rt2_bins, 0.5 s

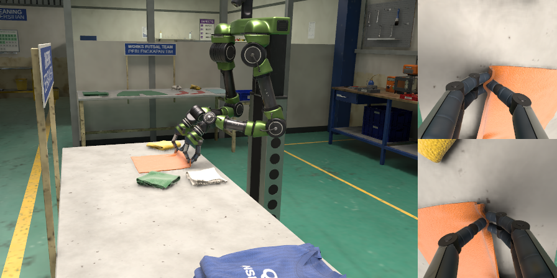R 375 -113 839, 18 0 -98, -98 10 -18, 0, tips 0 -10 145, 12 6 147, -12 5 147. L 374 113 839, 17 0 -98, 98 7 17, 0, tips 0 5 146, 12 -4 147, -12 -6 148. Base. Camera 934 2051 1441, -31 -92 -23, -95 32 1

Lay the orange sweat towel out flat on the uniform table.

0 110 128 116 128 142 128 254 128 128 128 128 128 128 128 128 128 110 128 116 127 141 128 255 128 128 128 128 128 128 128 128 128 128 128 128
